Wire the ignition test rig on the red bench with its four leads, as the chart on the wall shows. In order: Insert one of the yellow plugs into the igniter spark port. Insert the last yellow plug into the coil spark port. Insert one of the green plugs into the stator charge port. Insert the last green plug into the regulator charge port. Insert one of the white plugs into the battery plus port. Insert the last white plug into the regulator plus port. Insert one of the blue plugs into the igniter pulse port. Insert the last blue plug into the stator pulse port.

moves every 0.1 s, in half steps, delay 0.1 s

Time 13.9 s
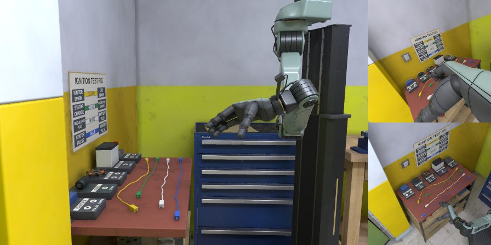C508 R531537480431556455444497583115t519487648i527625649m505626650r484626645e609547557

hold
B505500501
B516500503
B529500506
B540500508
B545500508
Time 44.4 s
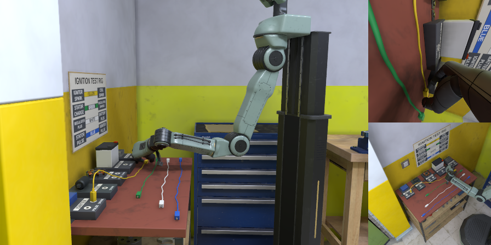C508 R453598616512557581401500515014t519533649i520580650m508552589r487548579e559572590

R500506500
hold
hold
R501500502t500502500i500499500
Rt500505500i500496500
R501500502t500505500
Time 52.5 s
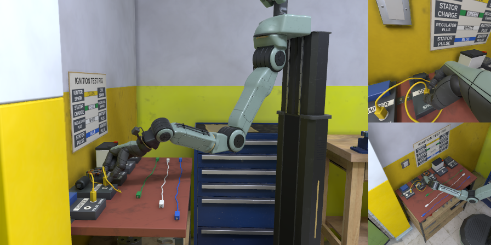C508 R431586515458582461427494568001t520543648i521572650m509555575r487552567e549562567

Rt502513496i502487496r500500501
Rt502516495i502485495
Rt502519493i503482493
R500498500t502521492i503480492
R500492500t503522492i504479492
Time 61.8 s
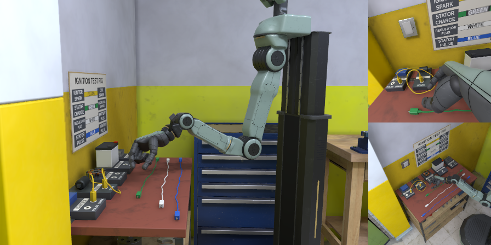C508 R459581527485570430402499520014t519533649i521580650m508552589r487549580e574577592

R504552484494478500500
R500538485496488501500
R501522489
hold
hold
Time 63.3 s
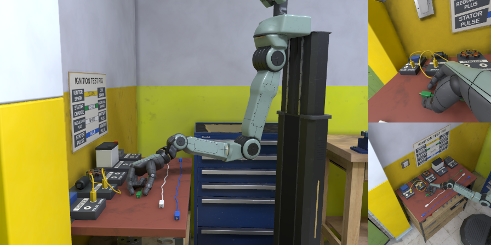C508 R459598512496567426400500505014t520533649i521580650m508552589r487549580e571576589

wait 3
R501502498t499502500i500498500
R501500498t499505500i500494500
R499500498t499505500
Rt499505500i500494500
Rt499505500i501494500
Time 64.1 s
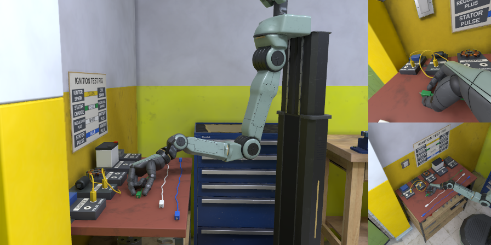C508 R459598512496567426400500505007t520537649i521574650m508552589r487549580e570576589

Rt499505500i501494500
Rt499506500i501494500
Rt500506498i501494498
Rt500514495i502486495m500500497r500500497
R499500498t501521492i503480492m500500496r500500496
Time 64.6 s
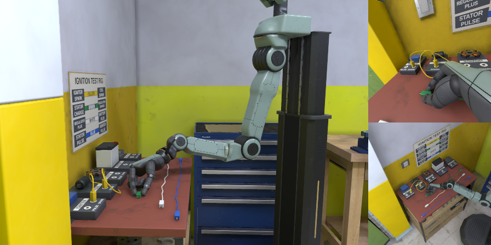C508 R459598512496567426400500505002t520540650i522570651m508552589r487549579e570576589

R500488500t500514495i502487495
R499474502504498501500t501510497i502490497m500500496r500500497
R497462503512494505500m500500496r500500497
R495454505518490512500m500500496r500500497
R494452508525486514500m500500496r500501497
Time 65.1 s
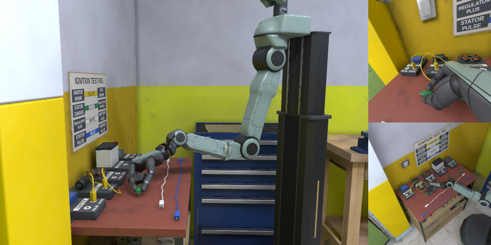C508 R459592513496571430400497502001t520541649i522570651m508553583r487549574e568575588

R491454513529486515500m500500496r500501497
R488458516529484517500t501511497i501488496r500501497
R489462520529484517500t501510497i501489496m500500497r500501497
R486466525529484517500m500501497
R485470527529484517500t502510497i502490496r500501498
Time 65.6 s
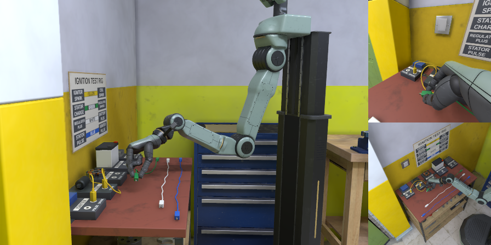C508 R456581518492587450403482485001t520541649i521570650m508553578r487550569e561572585

R483474528529484515500r500501499
R481478530529484515500
R480482532529484517500
R480486534531484516500
R482488534531484516500
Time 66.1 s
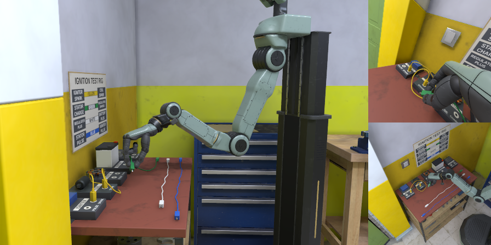C508 R450576528483595475410475464002t520541649i522570650m508554576r487551568e555570584

R482490532529486517500
R480494534529486517500
R480496534529484517500
R481500536529484517500
R480502534529484517500
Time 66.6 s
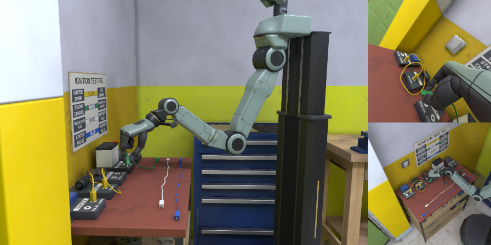C508 R444574539469595499422474443002t520541649i522570650m508554576r487551568e553569585

R480504534529484517500
R480508534529486517500
R480512534529486517500t502513496i502488496
R482516532529484517500t502510497i501490497
R481522530529484517500
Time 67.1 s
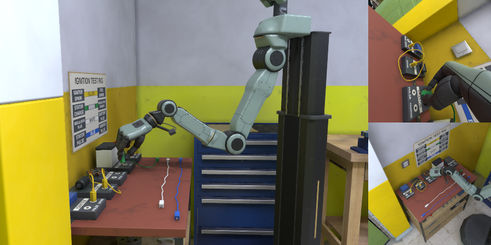C508 R437575549453586520435481426002t521541649i522570650m508554576r487551568e554570586

R483528528529486515500t502512496i502488496
R484532519522488513500t501510497i501490497
R490532509515492510500
R495522505i501489497
hold
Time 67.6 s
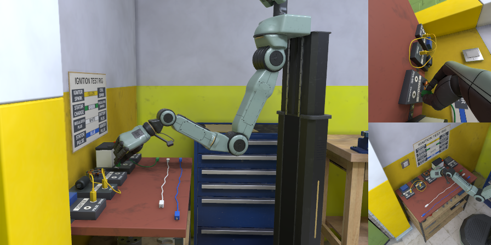C508 R433583555441574531446491417002t521541648i521570650m508554576r487551568e558571588

hold
hold
hold
R499508498502500499500
R499516498
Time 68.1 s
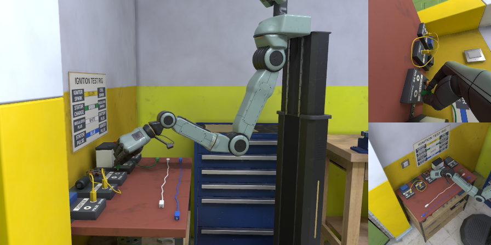C508 R433584555441574531446491417001t521541648i521570650m508554576r487551568e558571588

R500516500
R500512500
R500510500
R501512502
R501514504
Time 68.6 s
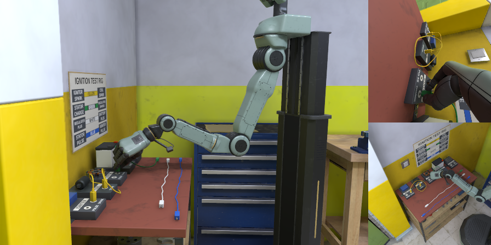C508 R433587555440574531446491417001t520541648i521570650m508554576r487551568e558572588

R499516504t502512497i502487495
R499514502501500498500t503514496i503484494
Rt503516495i503482493
R501510502t503519494i503481493
Rt504521493i504479492
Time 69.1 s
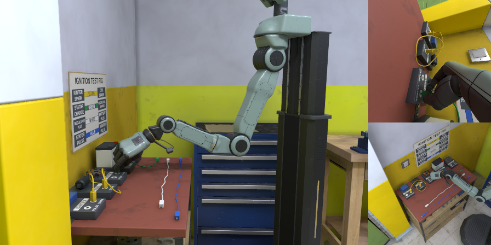C508 R433588555440574531446492416001t520542648i521570650m508554576r487551568e559572588

Rt504522492i504478491
R501516504498500499500
R502520506
R502524508498500501500
R502530508498500501500
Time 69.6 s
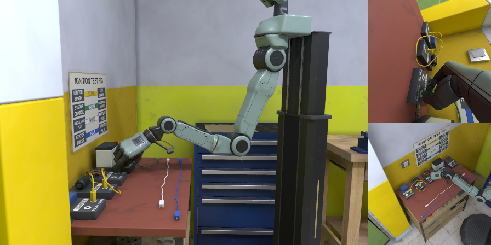C508 R433589555439573530446489417000t519543648i521570650m508554576r487551568e560572589

R502532508498500499500
R501536510498500499500t503520493
hold
hold
hold
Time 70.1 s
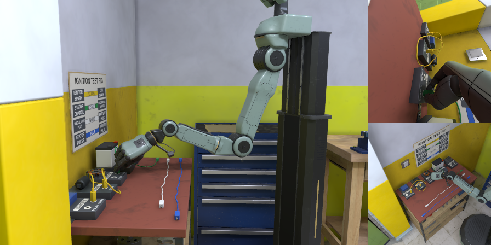C508 R433590556437573528447486417000t517545647i521572650m508554576r487551568e562573590

hold
hold
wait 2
R501514504
R500504500
R500498500
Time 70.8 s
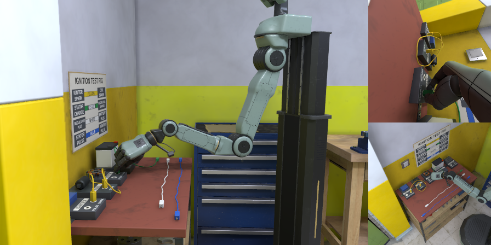C508 R433590556438573528446486417000t517545647i521572650m508554576r487551568e561573590

R501496502
hold
hold
R502500501t502515495i503482494
R502504501t501505498i501494498
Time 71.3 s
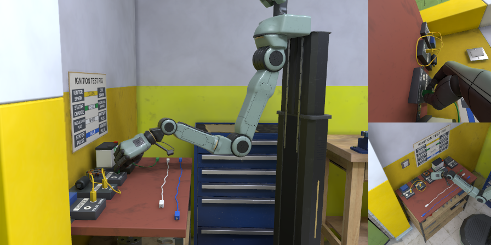C508 R433590556439574528446487417000t519544648i521572650m508554576r487551568e561573589

Rt500499500i500501500
hold
R501504502
R502500499t501499500i500500499
R511488495t501497500i500502499
R525474491t500492500i499505499m500499503r500499503
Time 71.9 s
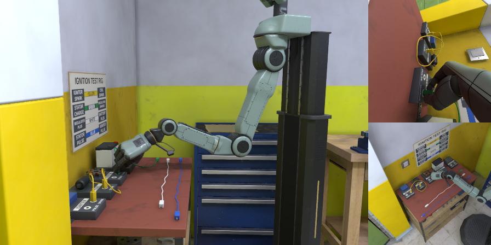C508 R433590556439574528446487417003t519542648i521575650m508554576r487551568e561573589

R540460495502508499500t500492501i499506500m500500505r500498507
R553456504504516499500i499503501m500497507r500497508
R554466531506524500500m500499508r500498507
R550482561510532499500t501499500i500498500m500501505r500499505
R544492579510536499500t501499500m500502504
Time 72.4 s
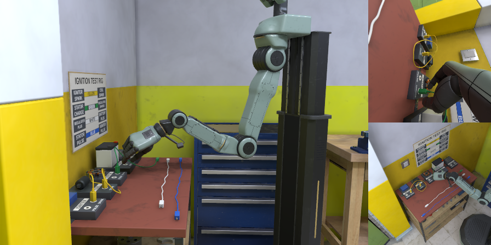C508 R446580560444573539435490425013t519534649i520580651m508551585r487548577e570575590

R536496586510538499500m500500503r500500502
R531500589510538499500m500500503
R529504590510538499500
R525508591512538499500m499500502
R523508591512538499500
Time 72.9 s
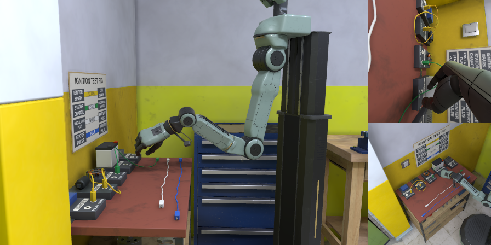C508 R456580585462569562413496451013t519533649i520579650m508553589r487548579e576577593

R521510592510538499500m500500501
R519514592510538499500
R517518593512538499500
R517520593512538499500
R513526586510534499500
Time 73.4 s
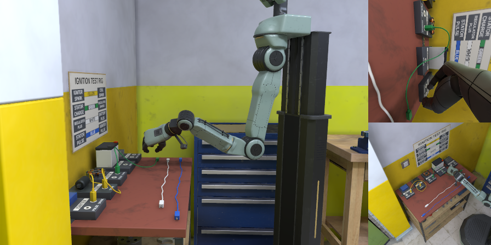C508 R463584611487562577401500484013t519533649i520579650m508552590r487548579e576577594

R510530576508530500500
R507532556506522500500
R504532536504512501500
R503520518504506499500
R501506504502502499500
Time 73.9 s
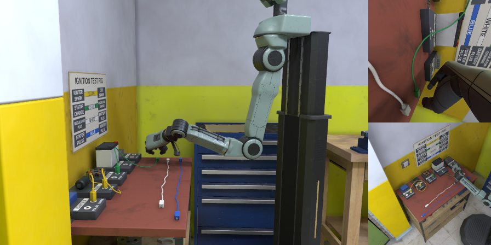C508 R466591627504558582400500505013t519533649i520579650m508552590r487548579e575577596

hold
hold
R499516504
R499530511
R501530510
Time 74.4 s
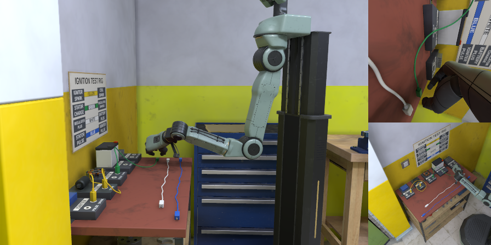C508 R465594628504557582400500505013t519533649i520579650m508552590r487548579e576577596

R500524508
R499518504
R501512502
R500506500
hold
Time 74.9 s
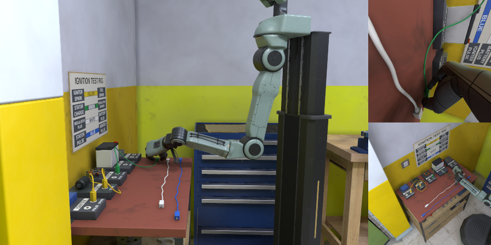C508 R465599629504557582400500505013t519533649i520579650m508552590r487548579e577577596

hold
Rt500503500i501496500
R501502502t500505500i501494500
hold
Rt500504500i501493500
Rt500504500i501492499
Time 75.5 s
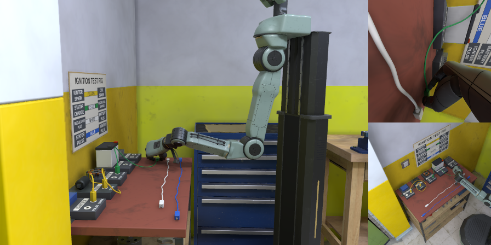C508 R465599629504557582400500505007t520538649i521576651m508552590r487548579e577577596

Rt500504500i501492499
Rt500504500i501492499
Rt500503499i501494498
Rt501511496i502486495m500500497r500501498
R501502502t502519493i504479492m500499496r500500496
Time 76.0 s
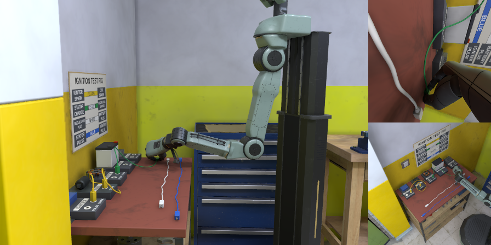C508 R465599629504557582400499505002t520541649i521571651m508552590r487548579e577577596

R501492502t502522492i504476491
R501480502496502501500m500500496r500500496
R498466501489504505500t502518494i504480493m500500496r500500497
R496458501481508507500t501511497i502487496m500500496r500500497
R494458502474510509500t502509498i502490497m500500496r500501497
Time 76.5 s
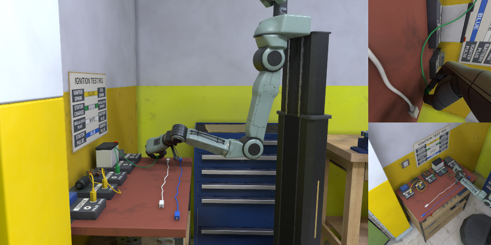C508 R465594629504562578400498507000t519542648i522570651m508552583r487548574e575577596

R493462504470512512500t502510497i501488496m500500496r500501497
R491464505470512512500t502510497i502490496m500500496r500501497
R490464503470512512500i501490496m500500497r500501497
R488466501468512513500m500501498
R484468502468514513500m500501498r500501498
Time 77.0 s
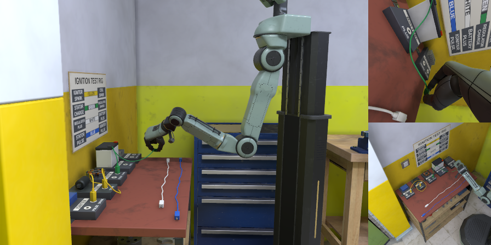C508 R463584629503582557402490520001t520541648i522570650m508552578r487550569e568575598

R482470503470512512500
R480472503470512512500
R478476502468512513500
R475480501468512513500
R475482501471512514500
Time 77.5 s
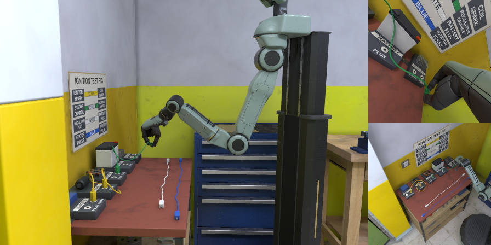C508 R457577628498596529407487535001t520541648i521570650m508553576r487551567e559572602

R473486501471512514500
R471490502468512513500
R471492502468512513500
R471496502471512514500
R471500500471512514500
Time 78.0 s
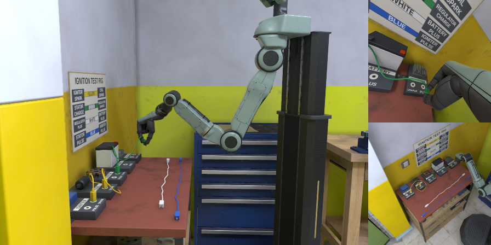C508 R448574627487599501414488549001t520541648i521570650m508553576r487551567e554570606

R471504500468512513500
R473508501468510513500
R474514503471512514500
R475518501471512514500t502512496i502487496m500501500r500501500
R479522499469512515500t502511497i502489497
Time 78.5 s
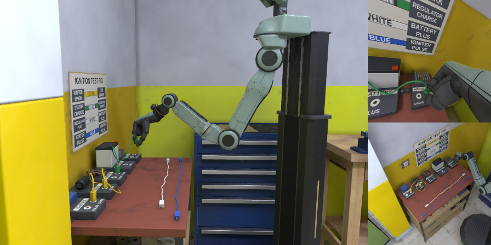C508 R440577626474593474421495561001t520541648i521570650m508553576r487551567e554570609

R482526501471512514500t502513496i502486496
R486530504476510511500t503515495i503484494
R492532502481506507500t503517494i503481493
R496520501491504505500t503516495i503484494
Rt502510497i501490497m500500499
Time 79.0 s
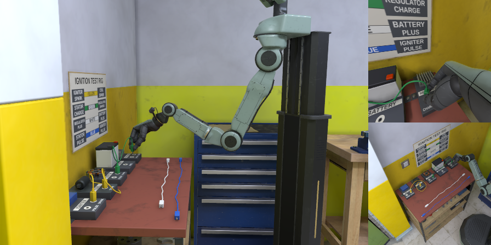C508 R436584626463582456427503568001t520542648i522570650m508554576r487552567e558571610

hold
hold
hold
hold
hold
R500508500
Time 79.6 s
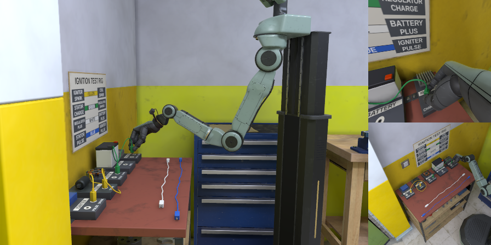C508 R435584626462582457427502568001t520542648i521570650m508554575r487552567e558572610

R498518501
R498518501501500502500
R500512500
R502512499
R501512498
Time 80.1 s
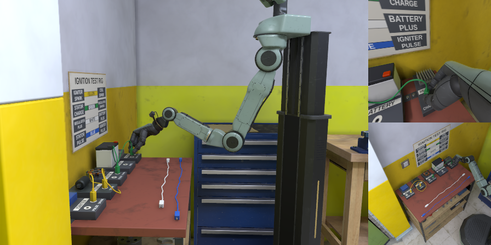C508 R435587626462582457427501568001t520542648i521570650m508554575r487552567e560572610

R501516498t501512497i502487496m500500501
R501518496t501514496i503485495
R501516496t501516495i503482494
R499514496t501518494i503480493
Rt501520493i503478492
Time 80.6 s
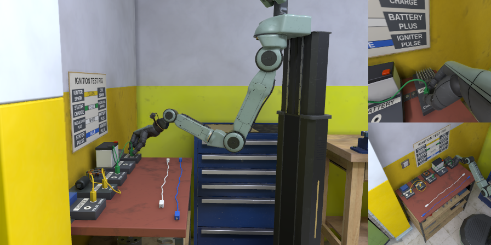C508 R435589626461581457427501568001t521542648i522570650m508554576r487552567e560572609

Rt502521492i504477491
R501514498t502524491i505475490
R501520496t502525490i505473488
R501526496502500499500
R501530496i497472487
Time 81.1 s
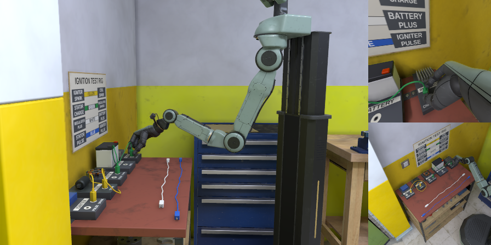C508 R435589626460581457427500568000t520544648i526570651m508554576r487552567e561573609

R503538495501500498500t505525490i504473488
R505540495t502525491i505472488
R505546495501500498500
R505546495
hold
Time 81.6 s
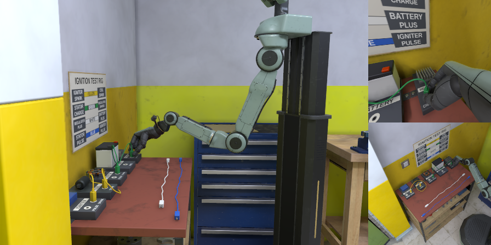C508 R435591626457580459427496568000t523543648i524570651m508554576r487552567e563573608

hold
R501522496
R499504498
R499500498
R501498498
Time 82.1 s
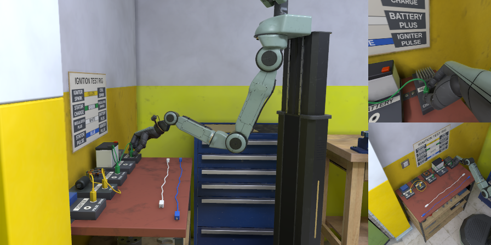C508 R435590626459581459427498568000t521543648i524570651m508554576r487552567e562573609

R501498498
hold
hold
R502502499t501513496i501485495
R502506499t501500500i500500501
Rt500499500i500501500
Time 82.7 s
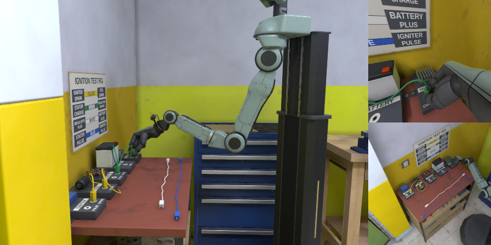C508 R435590626460582459427499568001t521543648i523572651m508554576r487552567e562573609

hold
Rt499499500i500500499
R500502500
R508486508t500495500i500504500m500500501r500500501
R518468514500498500500t499491500i498507499m500499506r500498506
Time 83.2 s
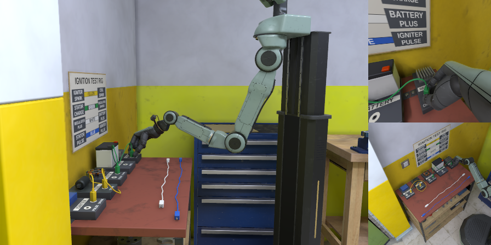C508 R436589626460582459427499568005t521540648i523575651m508554576r487552567e562573609

R531458506498496501500t499493500i497506499m500498509r500497508
R542454488498494501500i498503499m500498509r500497508
R548466456498488501500i499500500m499500507r500499506
R548482425496484501500m499500503r500500504
R544492409494484500500m500501502
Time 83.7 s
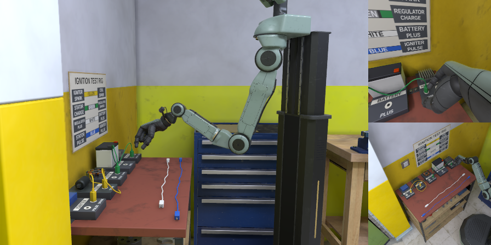C508 R448580619463581454422499562013t520533648i521580650m508552588r487548578e569575607

R538496403494482502500m500501502
R535500401494482502500r500500501
R535502401494482502500m500500501
R533502402494482502500
R531502400492482502500
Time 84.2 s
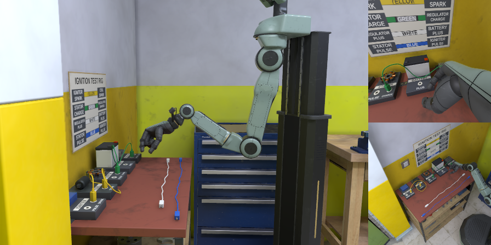C508 R458580591470578445413500549014t520533648i521580650m508553589r487548580e580578601

R529504401492482500500
R529504401494482502500
R529506401494482502500
R526506399494482502500
R524506400494482502500
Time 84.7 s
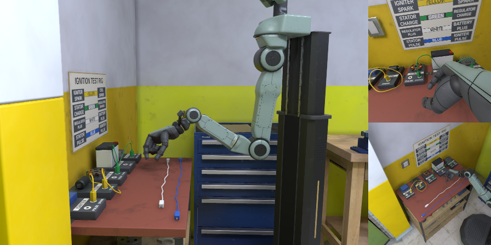C508 R467581563478575437406501534014t520533648i521580650m508552589r487548580e586579598

R524508400492482502500
R524510400492482502500
R524510400494484502500
R523510401494484502500
R521512401494482502500
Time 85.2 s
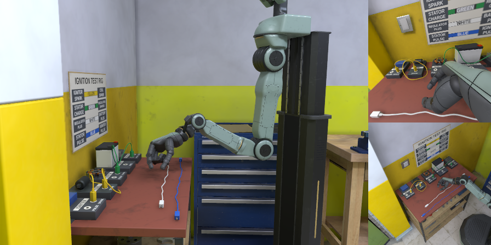C508 R475583535488571431402501518014t520533648i521580650m508552589r487548580e588579597

R520516399494482502500
R519518402492484502500
R515520411494486502500
R512522422496488501500
R506522440496492501500
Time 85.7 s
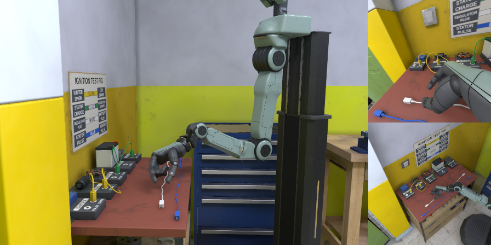C508 R480588509498568427400500504014t520533648i521580650m508552589r487548580e584578593

R503522458496494501500
R501514479
R499504496500500500500
hold
R500498500
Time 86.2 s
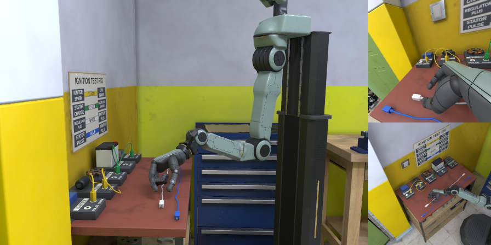C508 R481591503499567426400500501014t520533648i521580650m508552589r487548580e583578592

R499500496
R499506480500498500500
R498514463
R497520459500498500500
R498522463500496500500
